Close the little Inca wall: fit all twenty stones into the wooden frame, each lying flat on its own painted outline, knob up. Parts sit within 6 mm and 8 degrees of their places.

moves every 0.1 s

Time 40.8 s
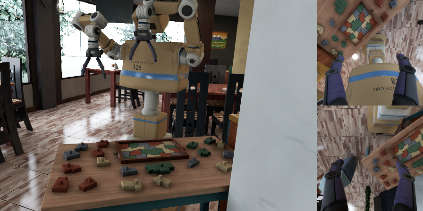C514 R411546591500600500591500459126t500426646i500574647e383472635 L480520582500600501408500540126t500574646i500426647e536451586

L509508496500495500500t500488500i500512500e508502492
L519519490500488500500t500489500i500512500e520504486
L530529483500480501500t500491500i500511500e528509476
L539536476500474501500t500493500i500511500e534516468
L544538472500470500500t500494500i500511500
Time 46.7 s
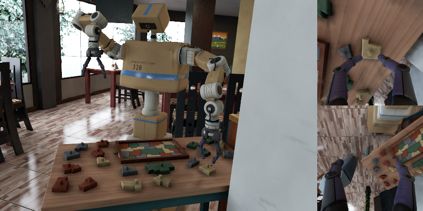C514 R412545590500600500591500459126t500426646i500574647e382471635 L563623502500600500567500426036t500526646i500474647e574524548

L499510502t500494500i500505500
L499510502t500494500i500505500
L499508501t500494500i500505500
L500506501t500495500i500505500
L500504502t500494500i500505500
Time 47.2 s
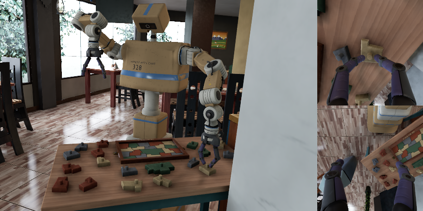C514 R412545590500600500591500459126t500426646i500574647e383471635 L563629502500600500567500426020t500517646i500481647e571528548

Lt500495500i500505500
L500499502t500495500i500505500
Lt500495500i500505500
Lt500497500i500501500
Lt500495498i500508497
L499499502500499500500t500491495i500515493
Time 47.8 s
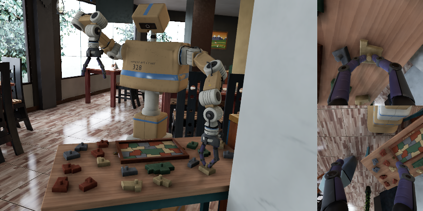C514 R412545590500600500591500459126t500426646i500574647e383471635 L563629502500600500567500426011t500512647i500484647e571528548

Lt500487493i500521490
L500498502i500520491
L500496502
L500492502
L499487502500501500500
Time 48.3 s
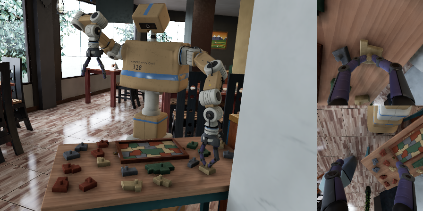C514 R412546590500600500591500459126t500426646i500574647e383471635 L563629502500600500568500427008t500510646i500486646e571528548

L497477506500503500500
L494468512500507500500
L486470526500518500500
L478478540500529499500e522478507
L471488550500536500500e516484505
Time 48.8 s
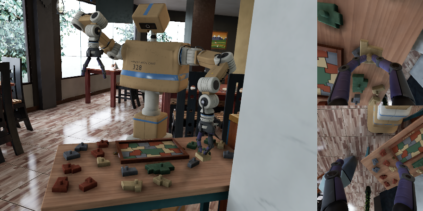C514 R412545590500600500591500459126t500426646i500574647e382471636 L557616513500600499546499411008t500511646i500486646e583517551

L468496555501540500500
L466498558501543500500
L466498558501543500500
L467499558501542500500
L467499558501542500500
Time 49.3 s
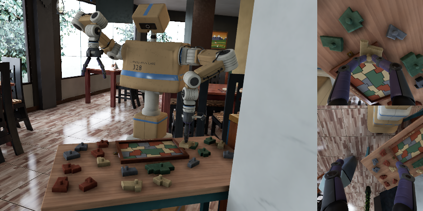C514 R412545590500600500591500459126t500426646i500574647e383472635 L540615544500600499469499405008t500511646i500486646e583514551

L466499557501542500500e464501487
L466499556501541500500
L470501551501537500500
L474504544500532500500
L483507529500521500500
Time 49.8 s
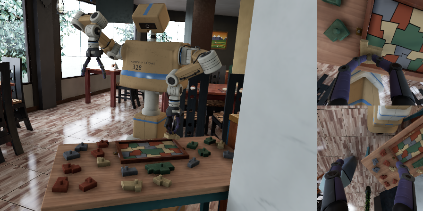C514 R411546590500600500591500459126t500426646i500574647e383471635 L524617572500600499413500450008t500510646i500486646e559518545

L492508515501511500500
L498505506
L500501502
hold
L500498501
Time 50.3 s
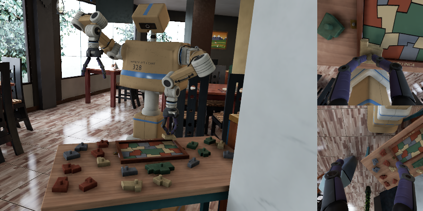C514 R411546590500600500591500459126t500426646i500574647e383471635 L522620576500600500409500459008t500510646i500486646e555521545

hold
L499499501
L499500500
L499503500499499500500
L499505501
L499508501
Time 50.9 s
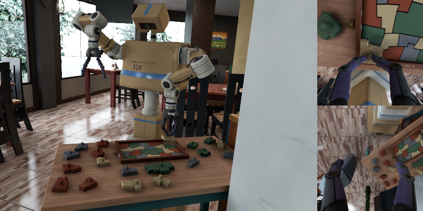C514 R411546590500600500591500459126t500426646i500574647e383471635 L521622576500600500409500458008t500510646i500486646e554523546

L500511501
L501511502
L501508503500500500500
L501505503
L501502502
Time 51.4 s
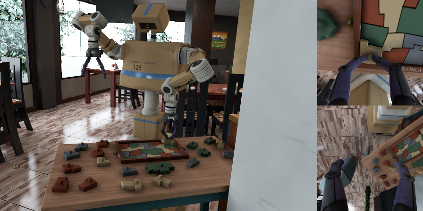C514 R411546590500600500591500459126t500426646i500574647e383471635 L521627576500600500409500458008t500510646i500486646e554527546

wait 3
Lt500494498i500510497
L500498500t500500501i500501500
L500494501t500502500i500498500
L501489501t500504499i500496499
L504481499t500512499i500490499
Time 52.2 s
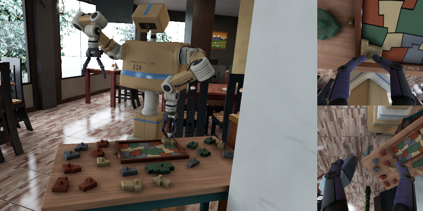C514 R411546590500600500591500459126t500426646i500574647e383471635 L522624576500600500409500458014t500514646i500483646e554526546

L510477496500501500500t500518500i500484500
L524483489500502500500i500488500e531480501
L538492481500503500500i500493500e554491509
L550497476500504500500i500498500e572497519
L557499474500504499500e575498528
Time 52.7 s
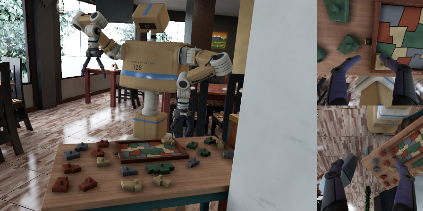C514 R412546590500600500591500459126t500426646i500574647e383471635 L540619566500600500407500463044t500531646i500470646e578519549

L559499474500505499500e571500537
L559499476500505500500
L560498477500505500500
L560498478500505499500
L560499480499505499500
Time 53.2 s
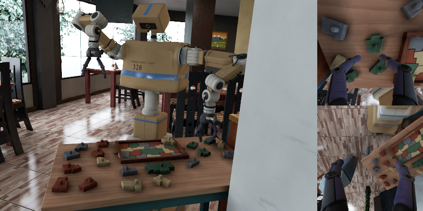C514 R412545590500600500591500459126t500426646i500574647e382471635 L573619552500600501404500471045t500531646i500470646e610518570

L560499481499505499500
L554499484500505499500
L547499487500504500500
L530503492
L514506497499501499500
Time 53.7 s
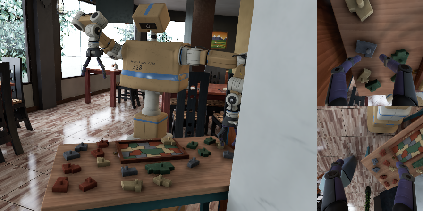C514 R412545590500600500591500459126t500426646i500574647e382472635 L597620544499600501403499477045t500531646i500470646e618518582

L505503500
hold
hold
hold
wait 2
L498499500
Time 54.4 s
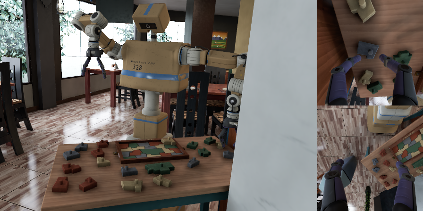C514 R412545590500600500591500459126t500426646i500574647e382471635 L597621544500600500403500477045t500531646i500470646e618518582

hold
hold
hold
L500500501t500495500i500504500
L500502501
L500506502t500495500i500504500
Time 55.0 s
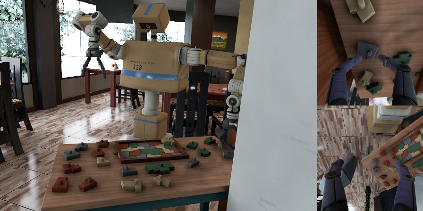C514 R412545590500600500591500459126t500426646i500574647e382471635 L597622543500600500403500477039t500527646i500472646e617518581

L500509502t500495500i500504500
L500509502t500495500i500504500
L499509502t500495500i500504500
L499508501t500495500i500504500
L500506501t500495500i500504500
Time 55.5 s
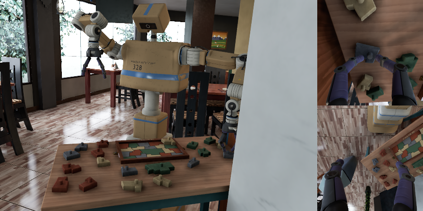C514 R412545590500600500591500459126t500426646i500574647e382471635 L597628544500600500403500477026t500520646i500478646e615519578

L499504501t500495500i500504500
L499501501t500495500i500504500
Lt500495500i500504500
Lt500495500i500504500
L500499501t500495500i500504500
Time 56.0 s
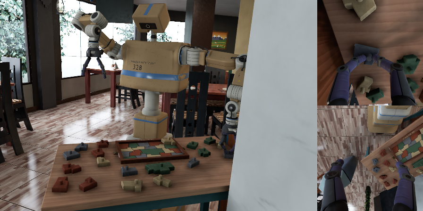C514 R412545590500600500591500459126t500426646i500574647e382471635 L597629544500600500403500477013t500513646i500483646e615520577

Lt500495500i500504500
Lt500497500i500499500
Lt500496498i500508497
L500499501t500492496i500515494
L500497502t500489494i500521491
L499493502
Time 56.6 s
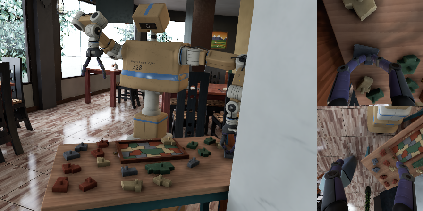C514 R412546590500600500591500459126t500426646i500574647e383472635 L597629544500600500403500477009t500509646i500484646e615520578

L498488501t500488494
L495477500i500519492
L489469499500499500500
L473472498500496500500
L457480496500494500500
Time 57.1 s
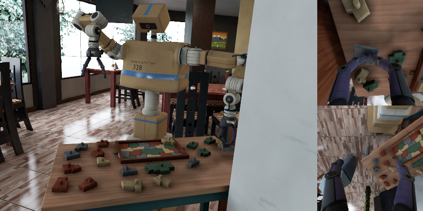C514 R412545591500600500591500459126t500426646i500574647e382471635 L591618543500600500403499474008t500509645i500484646e617518580

L445488494501493500500
L438495494501492500500
L435498494500491500500e461501457
L435498494500491500500e456501459
L436497494500491500500e452503463
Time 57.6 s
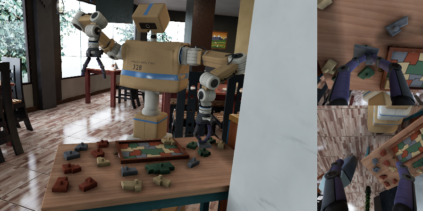C514 R412546590500600500591500459126t500426646i500574647e382471635 L558616540500600500408500460008t500509645i500484646e599518560

L436498494500491501500e448504467
L442501495500491501500e450505474
L450504496500492500500
L467506498
L484507499499498501500
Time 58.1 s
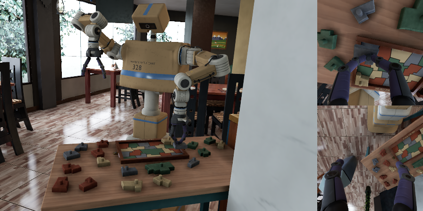C514 R411546590500600500591500459126t500426646i500574647e383471635 L530618537501600501415501448008t500509645i500484646e574521548

L494505500
hold
hold
hold
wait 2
L501498502
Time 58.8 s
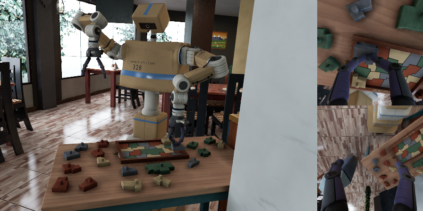C514 R412546590500600500591500459126t500426646i500574647e383471635 L528620537500600500415500447008t500509645i500484646e573522548

hold
hold
hold
L499498501500501499500
L498500500500502499500
L498502500500502499500
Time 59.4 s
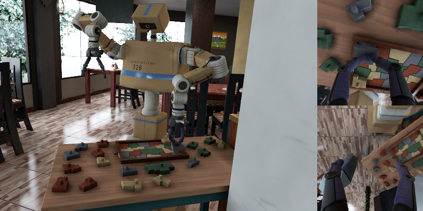C514 R412546590500600500591500459126t500426646i500574647e383471635 L528620537500600500414500448008t500509645i500484646e572522548

L499505501500502499500
L500508501
L500511501
L500510501
L501508501
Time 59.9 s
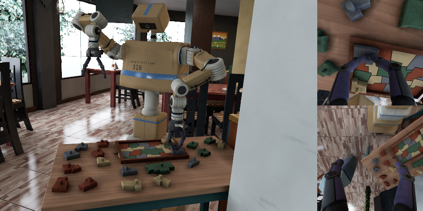C514 R412546590500600500591500459126t500426646i500574647e383471635 L528626537501600500413501450008t500509645i500484646e570526548

L502504501
L501501500
hold
L500499501
hold
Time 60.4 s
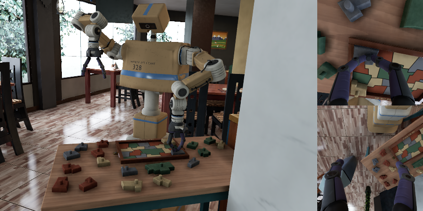C514 R412546590500600500591500459126t500426646i500574647e383471635 L529628537501600500413501450008t500509645i500484646e570527548

hold
Lt500492496i500515494
L500497501t500497499i500505499
L500493501t500501500i500499500
L501488502t500503500i500497500
L504481503500497500500t500505500i500495500
L510476504500492500500t500521500i500483500
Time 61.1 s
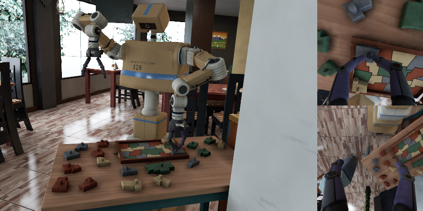C514 R412546590500600500591500459126t500426646i500574647e383471635 L529623537501600500414501448015t500513646i500482646e572524548

L526482510500480500500t500519500i500487500
L541492515500469501500t500514500i500492500
L552498518500461501500t500504500
L558499520500456501500
L555500520500458500500
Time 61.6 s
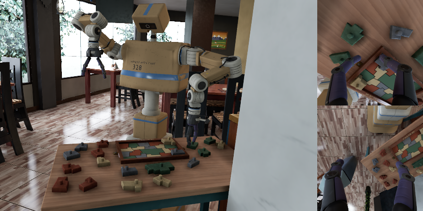C514 R412545590500600500591500459126t500426646i500574647e382471635 L549619543500600500450500413045t500531646i500470647e596522558

L547501517501464500500
L529503511501477500500
L515505506500488500500
L506503503
hold
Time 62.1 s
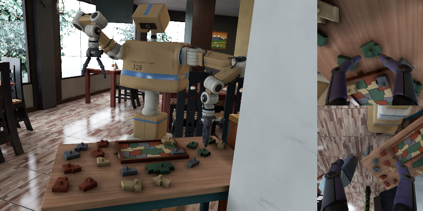C514 R412546590500600500591500459126t500426646i500574647e382472635 L567621548500600500496500400045t500531646i500470647e608522568

L499499501500500499500
hold
hold
L500498501
hold
L499499501t500495500i500505500
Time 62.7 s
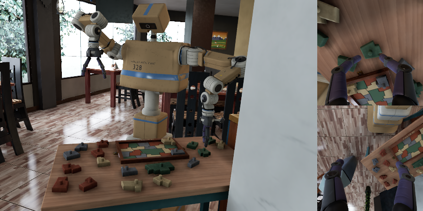C514 R412545590500600500591500459126t500426646i500574647e383471635 L567621548500600500496500400045t500531646i500470647e607522568

L499501501
L499504501t500495500i500505500
L499508502t500495500i500505500
L499510502t500495500i500505500e497501496
L500510501t500495500i500505500
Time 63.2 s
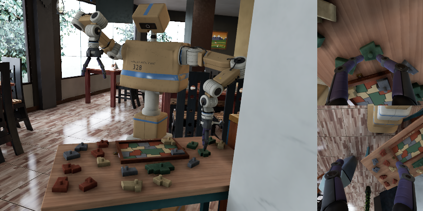C514 R412545590500600500591500459126t500426646i500574647e383471635 L567625549500600500496500400028t500522646i500477647e606523567

L500509501t500495500i500505500
L499508502t500495500i500505500
L499505502t500495500i500505500
L499502501t500495500i500505500
Lt500495500i500505500
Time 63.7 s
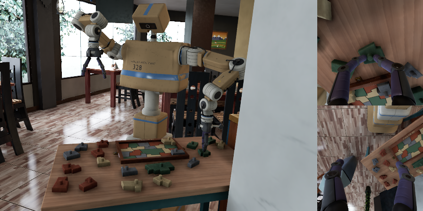C514 R412545590500600500591500459126t500426646i500574647e383471635 L567629549500600500496500400014t500515646i500484647e604524566

Lt500495500i500505500
Lt500501500i500505500
Lt500497499i500504498
L500499501t500492496i500511495
Lt500486494i500516492
Lt500486494i500518492
L499497501
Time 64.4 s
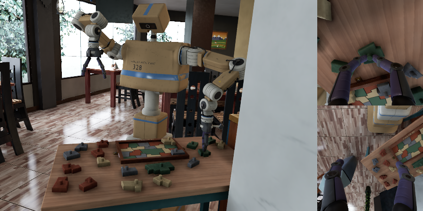C514 R412546590500600500591500459126t500426646i500574647e383471635 L567629549500600500496500400008t500512646i500487646e604524566

L499495501i500518492
L500491501
L498483502
L493473502
L482470503
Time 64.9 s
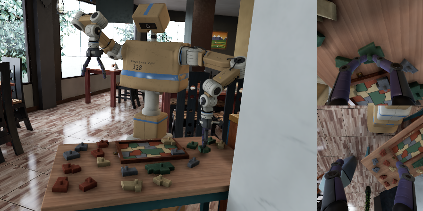C514 R412545590500600500591500459126t500426646i500574647e383471635 L566623549500600500496500400008t500512646i500487646e606522567

L467475504500500500500
L453484505
L442492507e455502465
L437497508e444505465
L437498509e438501469
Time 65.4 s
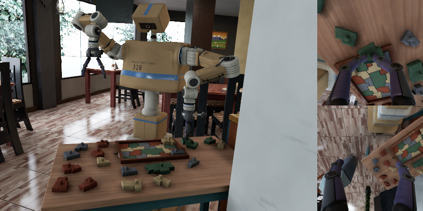C514 R412546590500600500591500459126t500426646i500574647e383471635 L540616552500600500496500400008t500512646i500487646e586522553

L436498509e435497475
L436497508e435497482
L437497508e434497490
L436498509500500501500e434494496
L436498509
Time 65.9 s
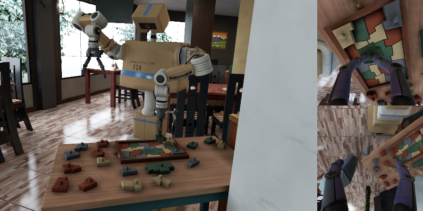C514 R412546590500600500591500459126t500426646i500574647e383471635 L505616557500600501496501400008t500512646i500487646e549520546

L438498508
L442500508
L449503508
L461505506
L479507503
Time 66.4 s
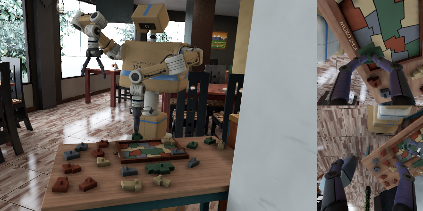C514 R411546591500600500591500459126t500426646i500574647e383472636 L475617561501600501496501400008t500512646i500487646e522523554

L492506501
L499502500
hold
hold
hold
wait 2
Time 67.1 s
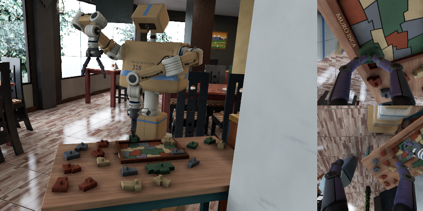C514 R411546591500600500591500459126t500426646i500574647e383472636 L473620562500600500496500400008t500512646i500487646e519525555

L502499501
hold
hold
hold
L502499500500499501500
L502500500
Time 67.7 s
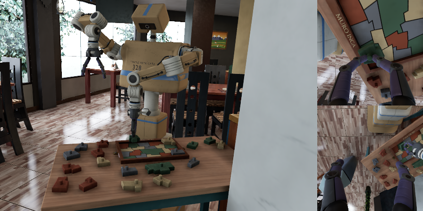C514 R411546591500600500591500459126t500426646i500574647e383472636 L473620561499600500497500400008t500512646i500487646e520525555

L501503501500500501500
L501505501500500501500
L501508500
L501511500
L501510501
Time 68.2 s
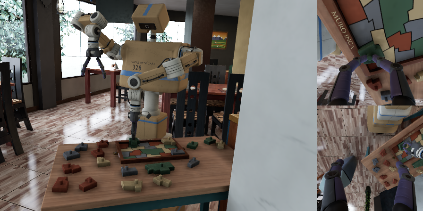C514 R411546591500600500591500459126t500426646i500574647e383472636 L473624561498600501497501400008t500512646i500487646e520528555

L500508502
L500504502
L501502502
hold
hold
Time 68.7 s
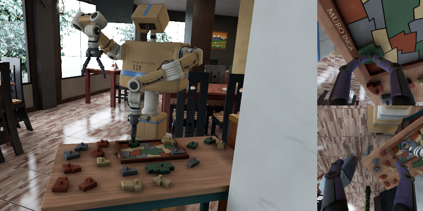C514 R411546591500600500591500459126t500426646i500574647e383472636 L473628562498600501497501400008t500512646i500487646e520530556

Lt500491496i500514494
L501497501t500497499i500505499
L501493501t500501500i500499500
L502489500t500503500i500497500
L504482499500498501500t500505499i500495499
L510477497500494501500t500518499i500483499
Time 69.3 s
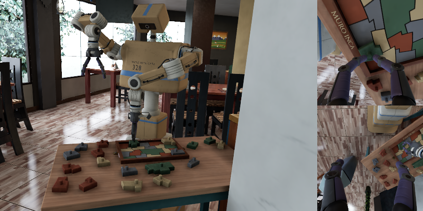C514 R411546591500600500591500459126t500426646i500574647e383472636 L473623562497600501498500400014t500515646i500485646e521527554

L524483491500487500500t500516500i500485500e521489489
L537492486500479500500e533495487
L551496482500472500500e546500486
L559499482501468500500e556502488
L562499485501467500500
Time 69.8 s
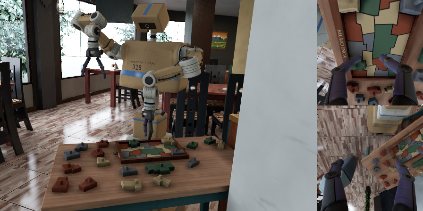C514 R411546591500600500591500459126t500426646i500574647e382471635 L495619553498600499540500408044t500531646i500470646e543525547

L561499489500468499500
L562499492500467499500
L563499496501467500500
L564499501501466500500
L562499505501467499500
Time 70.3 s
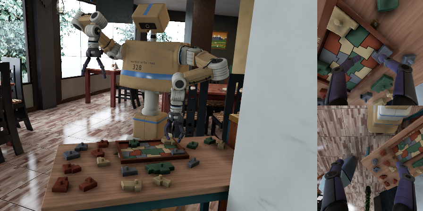C514 R412546590500600500591500459126t500426646i500574647e382471635 L529619548498600499587501450045t500531646i500470646e578525550

L561499509500467499500e552494524
L561499514500467499500
L560499519501467500500
L559499523501467500500
L557499527500467500500
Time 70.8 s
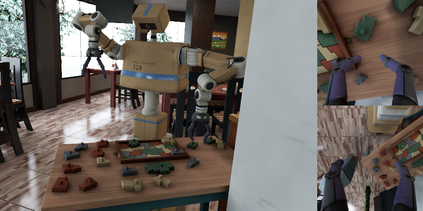C514 R412545590500600500591500459126t500426646i500574647e383472635 L563619556499600499599501511045t500531646i500470646e607522568

L556499530500466500500
L553499533501467500500
L549499536501468500500
L543500534501471500500
L536501531500475500500e512489543
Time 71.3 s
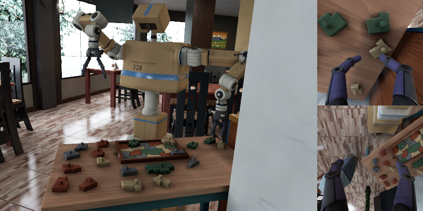C514 R412545591500600500591500459126t500426646i500574647e383472635 L592619573500600500574500567045t500531646i500470646e625514598

L522503520500485500500e506497526
L511505511500492500500e502500510
L504504505
hold
hold
